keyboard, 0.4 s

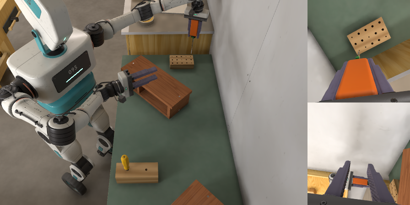R -7 863 857, 89 0 46, 0 100 0, 40. L 229 972 1285, 0 100 -1, -94 0 33, 42. Base. Camera 1180, -1 78 62, 100 1 0

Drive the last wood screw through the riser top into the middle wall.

L> d9 r56 s37 k3 l12 x10
